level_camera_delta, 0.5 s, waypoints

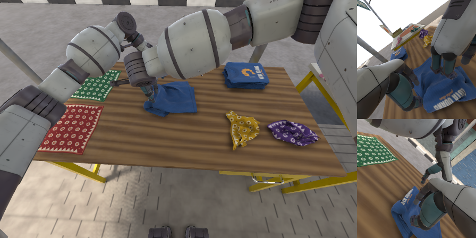R -123 489 469, 9 100 0, -7 0 100, 34, tips 21 31 153, 30 85 154, 6 86 154. L -113 487 618, 0 100 1, -100 0 5, 35, tips 21 -30 153, 30 -85 154, 6 -86 154. Base. Head 0 56. Camera 1404, 0 83 56, 100 0 0

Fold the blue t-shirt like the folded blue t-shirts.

R573509500497435504499t500500500i500500500m500500500 L563508505500500500499t500500500i500500500m500500500 B500500500
